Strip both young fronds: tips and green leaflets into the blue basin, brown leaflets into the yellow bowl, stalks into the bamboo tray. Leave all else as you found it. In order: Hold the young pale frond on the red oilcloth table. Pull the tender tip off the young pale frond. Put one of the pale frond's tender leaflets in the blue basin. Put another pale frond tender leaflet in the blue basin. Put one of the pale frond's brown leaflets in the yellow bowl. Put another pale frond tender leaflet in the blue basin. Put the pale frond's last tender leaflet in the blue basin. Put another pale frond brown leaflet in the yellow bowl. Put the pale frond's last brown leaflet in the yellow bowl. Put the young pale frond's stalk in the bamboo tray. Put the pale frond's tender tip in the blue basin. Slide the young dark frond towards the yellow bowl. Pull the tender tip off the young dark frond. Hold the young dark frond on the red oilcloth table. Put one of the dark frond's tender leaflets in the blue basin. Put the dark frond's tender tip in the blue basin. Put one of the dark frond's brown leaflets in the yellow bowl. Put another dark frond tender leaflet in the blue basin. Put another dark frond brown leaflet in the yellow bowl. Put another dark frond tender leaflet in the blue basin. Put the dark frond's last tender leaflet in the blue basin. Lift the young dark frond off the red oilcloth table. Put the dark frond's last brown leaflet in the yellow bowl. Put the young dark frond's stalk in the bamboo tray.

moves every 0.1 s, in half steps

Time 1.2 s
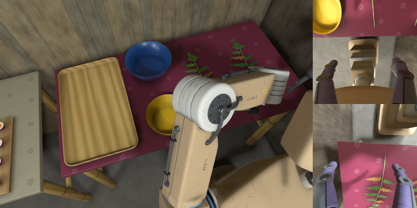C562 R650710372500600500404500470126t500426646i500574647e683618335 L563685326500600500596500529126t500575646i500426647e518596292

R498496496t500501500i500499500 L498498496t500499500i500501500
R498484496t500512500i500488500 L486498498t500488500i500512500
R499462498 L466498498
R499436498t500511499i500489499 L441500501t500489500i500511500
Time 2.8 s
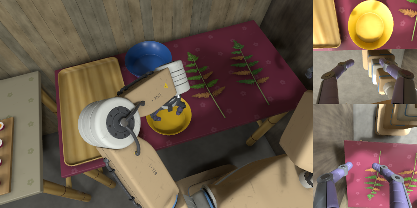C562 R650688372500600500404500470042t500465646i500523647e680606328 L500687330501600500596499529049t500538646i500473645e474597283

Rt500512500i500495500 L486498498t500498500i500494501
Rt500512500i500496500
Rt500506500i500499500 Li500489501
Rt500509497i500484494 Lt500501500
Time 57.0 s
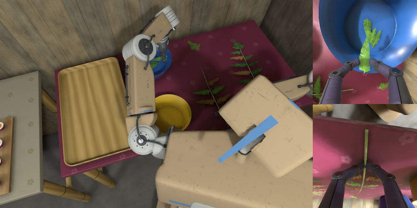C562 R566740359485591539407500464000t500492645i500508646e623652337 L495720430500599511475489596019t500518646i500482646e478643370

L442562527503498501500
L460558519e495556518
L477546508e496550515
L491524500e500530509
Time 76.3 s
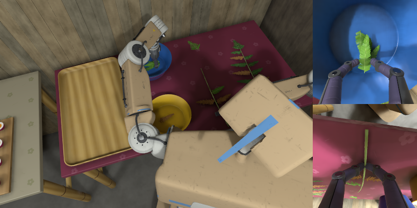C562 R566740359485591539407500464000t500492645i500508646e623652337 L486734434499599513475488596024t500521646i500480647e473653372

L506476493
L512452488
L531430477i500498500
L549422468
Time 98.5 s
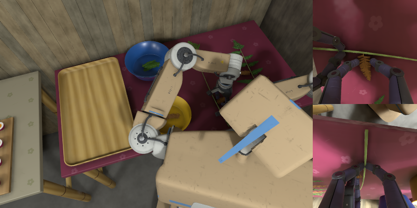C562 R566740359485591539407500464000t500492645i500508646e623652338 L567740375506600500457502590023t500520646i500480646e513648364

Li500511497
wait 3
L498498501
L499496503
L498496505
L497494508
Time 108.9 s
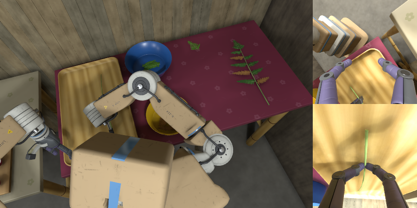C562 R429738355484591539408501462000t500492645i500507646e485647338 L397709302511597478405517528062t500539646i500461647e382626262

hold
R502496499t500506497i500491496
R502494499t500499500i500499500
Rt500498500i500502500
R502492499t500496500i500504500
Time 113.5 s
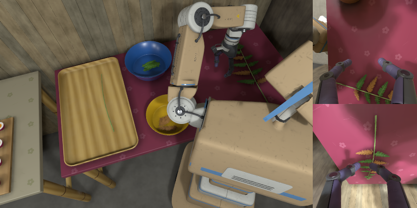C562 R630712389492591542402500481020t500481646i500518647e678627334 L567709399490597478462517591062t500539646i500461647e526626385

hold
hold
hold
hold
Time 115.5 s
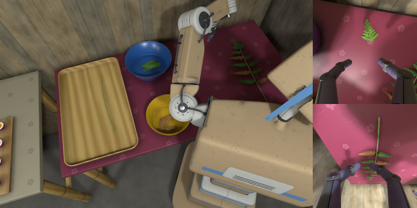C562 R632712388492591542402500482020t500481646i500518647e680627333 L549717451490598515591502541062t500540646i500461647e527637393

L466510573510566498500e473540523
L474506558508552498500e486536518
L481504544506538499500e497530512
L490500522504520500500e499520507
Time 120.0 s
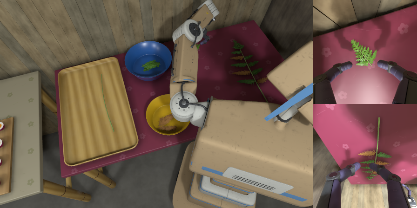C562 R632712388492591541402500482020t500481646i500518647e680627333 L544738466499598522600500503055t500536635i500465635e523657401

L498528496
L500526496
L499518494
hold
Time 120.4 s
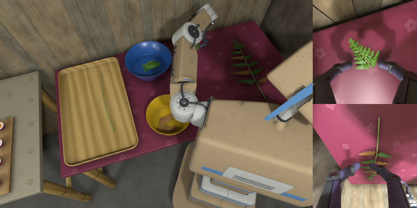C562 R632712388492591542402500482020t500481646i500518647e680627333 L544743466499598522600500503055t500536635i500465635e522661402

L500498496
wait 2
L500498496t500497496i500502498
L502500495t500497499i500505499
L502500495t500499499i500503496
L500500496t500500501i500501500
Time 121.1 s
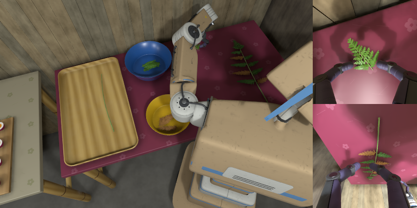C562 R632712388492591542402500482020t500481646i500518647e680627333 L544744466500598522600500503049t500534633i500468634e522662402

L500502496t500498500i500503499
L500504496t500499499i500499500
L498504496t500498500i500503498
L497504495t500498500i500505498
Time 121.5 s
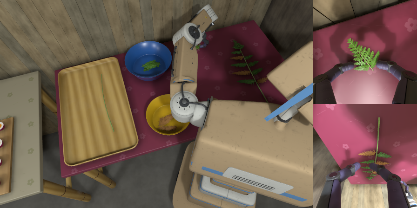C562 R632712388492591542402500482020t500481646i500518647e680627333 L545744467500598522600500503047t500533632i500469632e523662402

Lt500498500i500505498
Lt500501499i500497500
L496502495501502502500
L500496496500500500500
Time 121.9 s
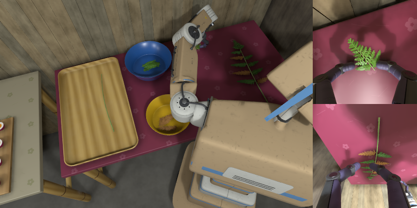C562 R632712388492591541402500482020t500481646i500518647e680627333 L545745467500597522600500502046t500533631i500470631e522662402

Lt500501500
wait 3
L498498496
L498500496t500499500
L500500496503500501500
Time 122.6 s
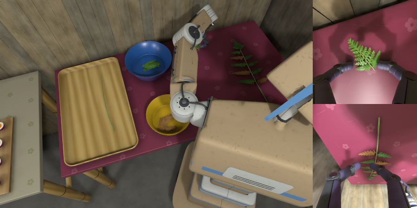C562 R632712388492591542402500482020t500481646i500518647e680627333 L545744467500598522600500503049t500533631i500468631e523662402

L500502496
hold
hold
Lt500496500i500505500
L498500496
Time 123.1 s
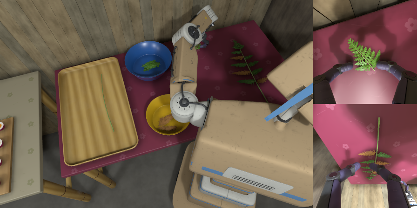C562 R632712388492591542402500482020t500481646i500518647e680627333 L545745467499597523600500503048t500532631i500468631e522662402

hold
Lt500494500i500505500
Lt500498500i500501500
Lt500496499i500504499
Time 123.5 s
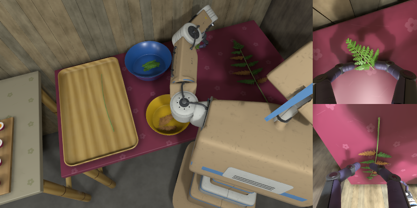C562 R632712388492591542402500482020t500481646i500518647e680627333 L545745467500597523600500503041t500529631i500471631e522662402

Lt500496498i500506498
hold
hold
L500492496
L500484496
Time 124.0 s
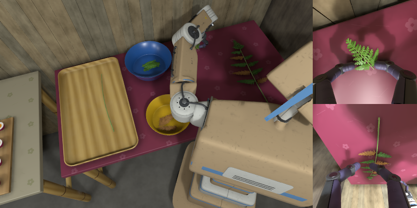C562 R632712388492591541402500482020t500481646i500518647e680627333 L545744467499597523600500503040t500528630i500471630e522662402

L500478496
L499476494
L497470495
L495464494
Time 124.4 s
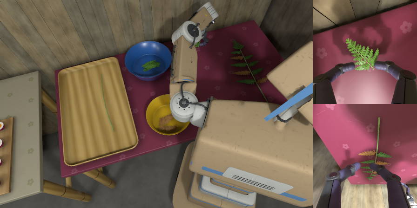C562 R632712388492591542402500482020t500481646i500518647e680627333 L545740467500597523600500503040t500528630i500471630e522659402

L489458490
L482456486
L476456482
L471460480
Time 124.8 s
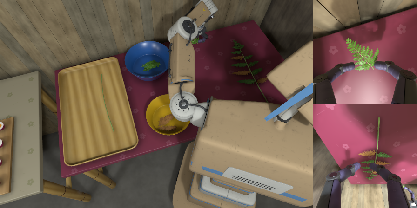C562 R632712388492591542402500482020t500481646i500518647e680627333 L541731465500597524600500503040t500528630i500471630e516653400

L468464480499500498500
L467468478
L465470477
L465472477499500498500
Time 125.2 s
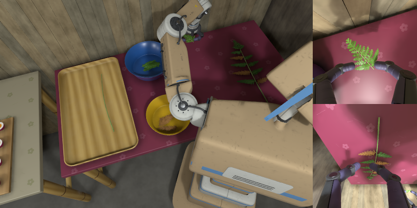C562 R632712388492591541402500482020t500481646i500518647e680627333 L534724461500597524600499503040t500528630i500471630e506648398

L462474476
L459476475
L459476475500500500500
L461478474501500497500
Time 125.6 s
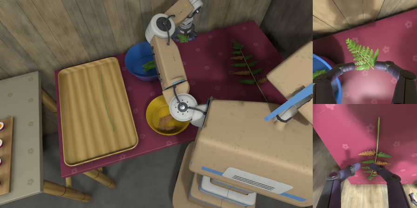C562 R632712388492591541402500482020t500481646i500518647e680627333 L525719456502597524600498502040t500528630i500472630e495645394

L461482474
L459484475
L459486475
L459488475499500498500
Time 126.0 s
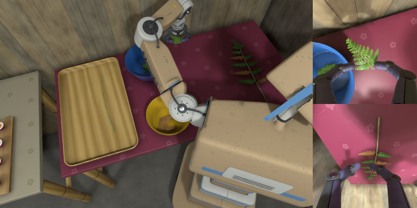C562 R632712388492591541402500482020t500481646i500518647e680627333 L516716451503597524600497503040t500528630i500472630e485644390

L459490475e463498478
L457492474e464496475
L457494474500498500500e464500475
L459498475501498497500e465506477
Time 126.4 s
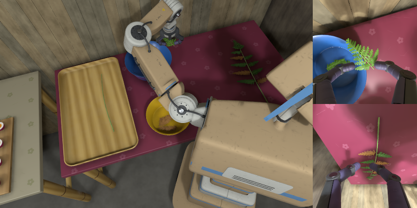C562 R632712388492591541402500482020t500481646i500518647e680627333 L507715446504597525600495503040t500528630i500472630e475644384

L459502475
L459504473
L459508473
L462512476500500500500
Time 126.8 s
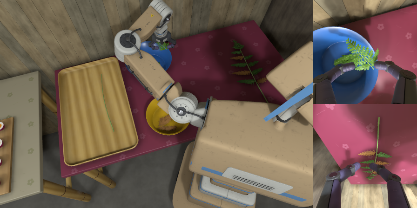C562 R632712388492591541402500482020t500481646i500518647e680627333 L497717441505597525600494503040t500528630i500472630e467647378

L463518478
L466522479
L467528478500500500500
L471532480
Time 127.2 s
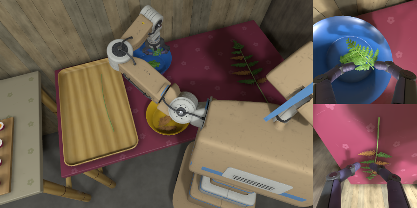C562 R632712388492591541402500482020t500481646i500518647e680627333 L489722437505597525600494503040t500528630i500472630e460653373

L475534485
L481536487
L485540487
L489540490
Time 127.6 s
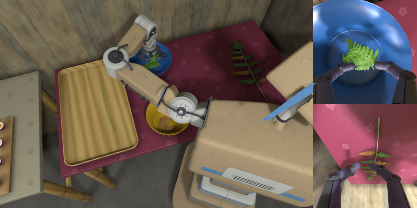C562 R632712388492591541402500482020t500481646i500518647e680627333 L485731434505597525600494503040t500528630i500472630e456659371

L494532492
L496520495
L498508496
hold
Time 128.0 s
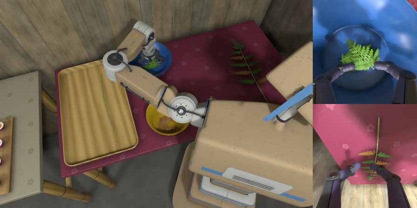C562 R632712388492591541402500482020t500481646i500518647e680627333 L483737434505597525600494503040t500528630i500472630e455662370

hold
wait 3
L500494500
hold
hold
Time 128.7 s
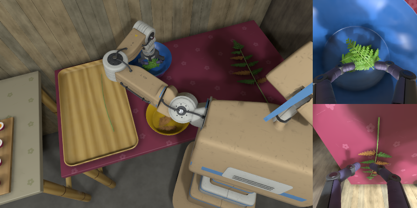C562 R632712388493591541402500482020t500481646i500518647e680627333 L483737434505597525600494503040t500528630i500472630e455662370

hold
Lt500498499i500503499
Lt500500499i500501500
Lt500502500i500498500
Lt500505501i500495502
Lt500508506i500492506
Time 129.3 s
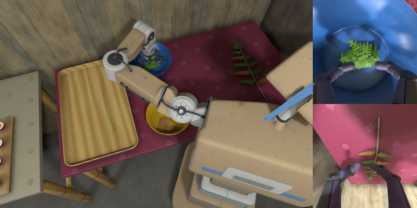C562 R632712388493591541402500482020t500481646i500518647e680627333 L483737434505597525600494503043t500530630i500470631e455662370

Li500494505
hold
Li500499501
hold
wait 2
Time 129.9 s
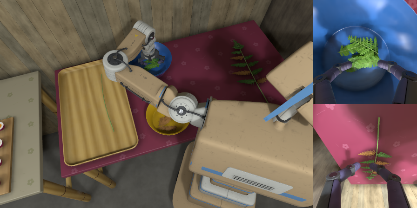C562 R632712388493591541402500482020t500481646i500518647e680627333 L483737434505597525600494503056t500536636i500464636e455662370

L501474497
L501450497
L503424496
L503408496500500500500e512454501
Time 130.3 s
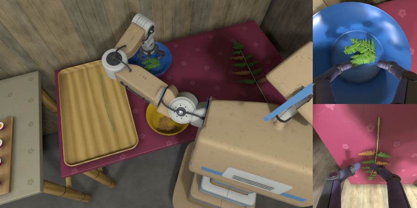C562 R632712388493591541402500482020t500481646i500518647e680627333 L483725434506597525600493503056t500536636i500464636e456659370

L503418496e514442498
L501438497e514450498
L499466498e511470499
L499488498
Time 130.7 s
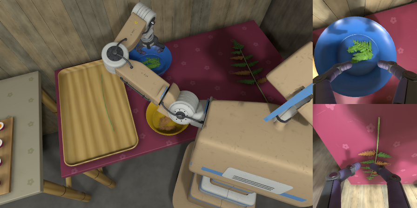C562 R632712388492591541402500482020t500481646i500518647e680628333 L483715434506597525600493503056t500536636i500464636e458650369

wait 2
Lt500501500
Lt500506504i500495504
Lt500517509i500483509
Lt500529511i500472511
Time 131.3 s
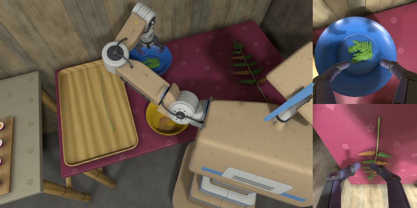C562 R632712388493591541402500482020t500481646i500518647e680628333 L483714434506597525600493503077t500547642i500453642e458650369

Lt500528507i500473507
Lt500522501i500478502
hold
hold
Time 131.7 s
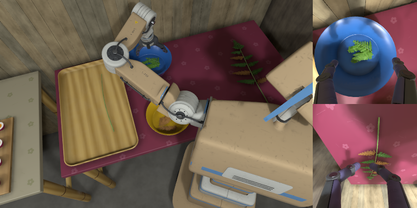C562 R632712388493591541402500482020t500481646i500518647e680628333 L483714434506597525600493503126t500574646i500426647e458650369

hold
hold
R504498498 L504496498
R506498499 L506496499 B498501501
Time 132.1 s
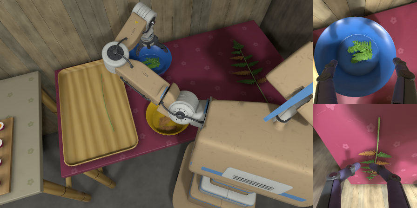C562 R632712389492591541402500482020t500481646i500518647e680628333 L484714434506597525600493503126t500575646i500426647e458649369

R509498500 L510496502 B497502501
R511496499 L512496503 B496503502
R515498504500502500500 L517496508 B495504502
R518498505 L520496510500502500500 B494505503
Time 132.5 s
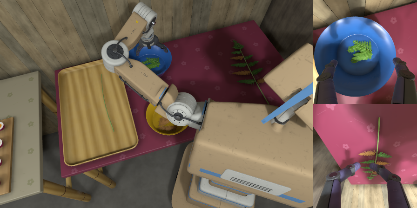C562 R632712388493591541402500482020t500481646i500518647e680628331 L484714434505597525600494503126t500575646i500426647e458648369

R520498504 L523496511 B493506503
R522498505500502500500 L526496512502502499500 B492507504
R527496505 L529496515 B490508504
R528496507 L529498515500502500500 B490508504
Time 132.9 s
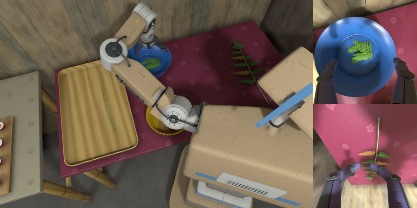C562 R632712388492591541402500482020t500481646i500518647e678629329 L483714434505597525600494503126t500575646i500426647e457645368

R530498508502502499500 L533496518500502500500 B489508505
R531498510 L535496519 B488509505
R533496509500504500500 L535496519502502499500 B488510505
R533498509 L536496521502504499500 B488510506
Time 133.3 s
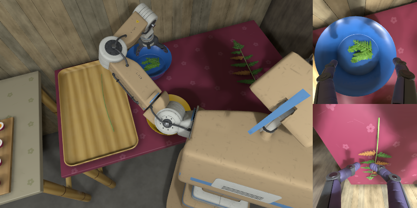C562 R632712388493591541402500482020t500481646i500518647e676631325 L483714434505597525600494503126t500575646i500426647e456643368

R533498509500502500500 L536496521 B488509506
R537498509 L541496521500502500500 B487510506
R537498507500502500500 L541496521500502500500 B487510505
R536498510502504499500 L539496522 B487510505
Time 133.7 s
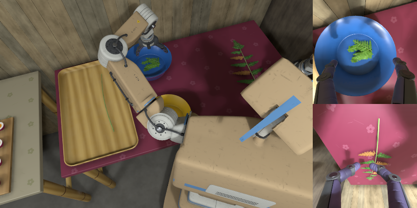C562 R632712388493591541402500482020t500481646i500518647e674633321 L483714433505597525600494503126t500575646i500426647e456641367

R534498511e510502493 L538496520502502499500 B487510506
R534498511500502500500 L539498522502504499500 B487510506
R532496507500502500500 L535496519 B488510505
R532498507 L535496519500502500500 B488510505
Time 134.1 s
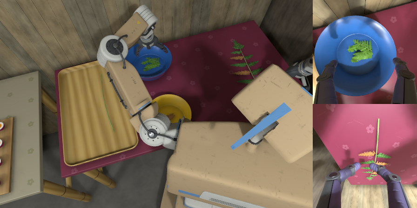C562 R631712388493591541402500482020t500481646i500518647e670633317 L483714433506597525600493503126t500575646i500426647e457640366

R530498508500502500500 L533496518 B489509505
R528498507 L532496516502502499500 B490508505
R525498506502502499500 L528498513 B491507504
R523498507 L525498515500502500500 B491507504
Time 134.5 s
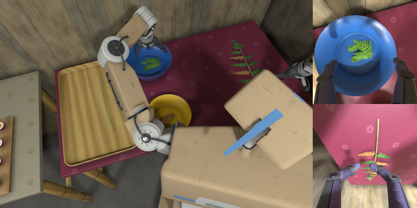C562 R631712387493591542402500482020t500481646i500518647e667635314 L483715433506597525600493503126t500575646i500426647e457640365

R522496505500502500500 L523496511 B492506504
R517496503 L519496507 B493505503
R514498502500502500500 L517496508 B494504502
R512498501 L512496507 B496503502
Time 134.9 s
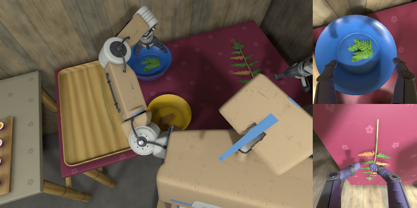C562 R631712387493591541402500482020t500481646i500518647e665635313 L483714433506597525600493504126t500575646i500426647e459640364

R509498500 L510498502 B497503501
L506498499500502500500
R501496497
L501496497
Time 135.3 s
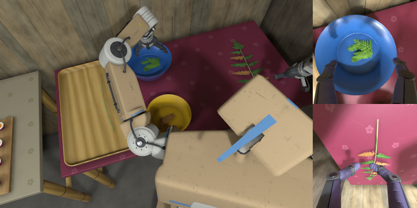C562 R631712387493591541402500482020t500481646i500518647e664635312 L483714433506597525600493503126t500575646i500426647e459640364

hold
hold
hold
R489512496500498500500
R478532495500496500500
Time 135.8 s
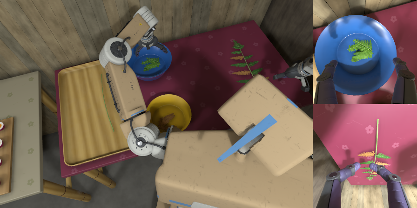C562 R630713387493591541402500482020t500481646i500518647e664636313 L483714433506597525600493503126t500575646i500426647e459640364

R463552493500494500500
R455564493500492500500
R461568492501492502500
R472566493503494501500
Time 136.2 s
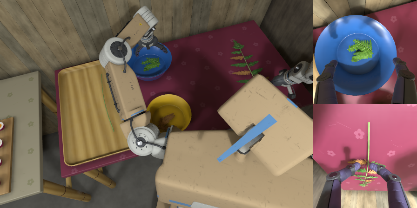C562 R622727386490591540403500476020t500481646i500518647e662643319 L483714433506597525600493503126t500575646i500426647e459640364

R485554496503496501500e494530520
R494542496
R498520496500498500500
R501506497
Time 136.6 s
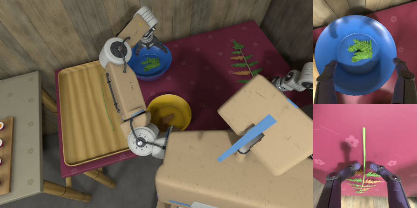C562 R620737386489591541403500474020t500481646i500518647e662648322 L483714433506597525600493503126t500575646i500426647e459640364

hold
hold
R502504499
R502512499500502500500
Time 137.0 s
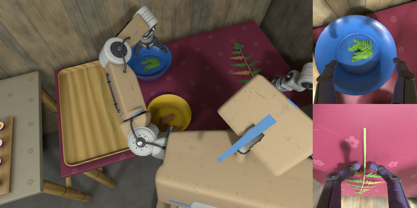C562 R620738386489591541403500474020t500481646i500518647e662648322 L483714433506597525600493503126t500575646i500426647e459640364

R502514499
R501512497
R501506497
hold
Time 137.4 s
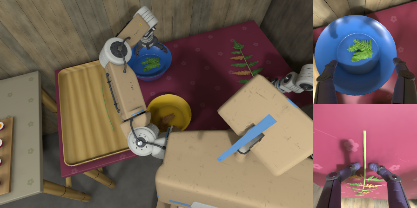C562 R620740386489591541403500475020t500481646i500518647e662650323 L483714433506597525600493503126t500575646i500426647e459640364

hold
R499498498t500504500i500495500
hold
Rt500504500i500495500
Rt500504500i500495500
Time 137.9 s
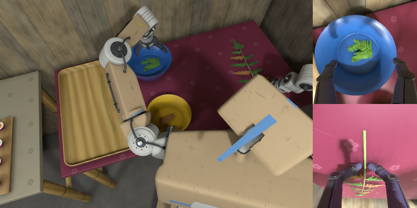C562 R620740386489591541403500475011t500485646i500513647e662650323 L483714433506597525600493503126t500575646i500426647e459640364

Rt500504500i500495500
Rt500504500i500495500
Rt500504500i500495500
Rt500504500i500495500
Rt500501500i500498499
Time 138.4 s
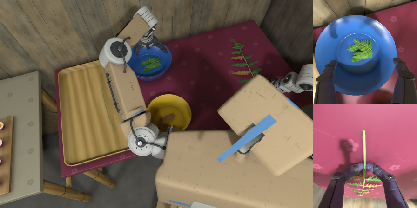C562 R620740386489591541403500475002t500490646i500508647e662650323 L483714433506597525600493503126t500575646i500426647e459640364

Rt500505498i500491496
Rt500510495i500484492
Rt500513494i500481490
Rt500508496i500488494
Rt500504498i500493497
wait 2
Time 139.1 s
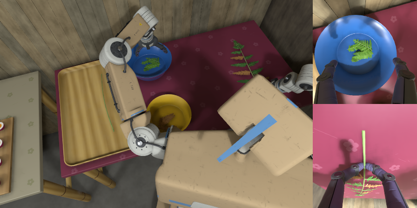C562 R620740386489591541403500475000t500490646i500507646e662650323 L483714433506597525600493503126t500575646i500426647e459640364

R489484492 L521498497500504500500t500488500i500512500
R475472485500498500500 L547498498500508500500t500487500
R463468478500496500500 L572496499501514502500t500488500i500511500
R452472474 L590496500501518502500t500492500i500510499
